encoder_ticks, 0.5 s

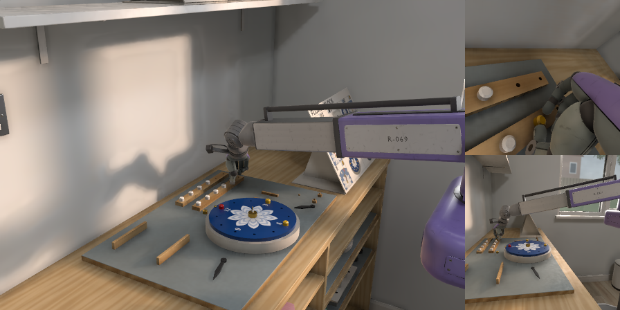R joints 12 77 250 -31 -53 57, 821 -233 29, -1 0 -100, 56 -83 0, 4, tips 17 31 104, 18 64 104, 7 36 87, -9 31 78, -18 32 70. Torso joints 692. Base. Camera 25 978 650, 52 -79 -34, -83 -55 1
2187,2926,250,1693,1443,2697,4,17,31,104,18,64,104,7,36,87,-9,31,78,-18,32,70,692,0,0,2048

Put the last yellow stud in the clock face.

2187,2920,251,1691,1449,2702,3,18,32,104,18,63,105,7,36,87,-9,31,77,-18,32,71,692,0,0,2048
